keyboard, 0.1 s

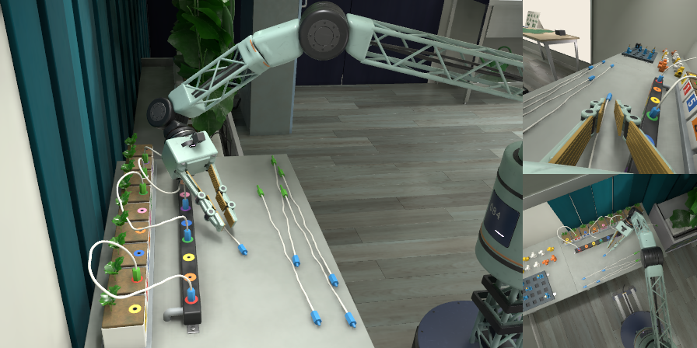R -67 713 1040, 50 50 -71, -82 0 -58, 24. Base. Camera 1583, 2 49 87, 100 -4 0

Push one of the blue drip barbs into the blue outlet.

> d9 f3 s11 e3
